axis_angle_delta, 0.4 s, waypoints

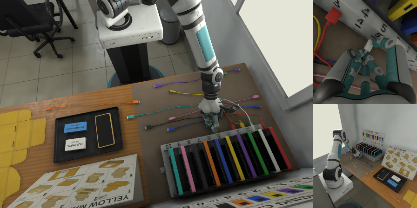R 646 347 841, 63 -1 -78, -26 -95 -19, 0, tips 0 -11 147, 41 -13 146, 6 -5 147, 1 6 150, -7 -2 150. Base. Camera 803 66 1599, -38 6 -92, 20 98 -2

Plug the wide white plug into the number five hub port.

position: 0.7 0.0 -0.1; rotation: 0.94 -0.35 -0.02 0.2; gripper: 0.0; thumb: 0.0 1.1 -0.6; index: -0.9 0.3 -0.2; middle: -1.3 -0.5 -0.6; ring: 0.7 -1.7 -0.9; little: 1.9 0.5 -1.0
base: 0.0 0.0 0.0
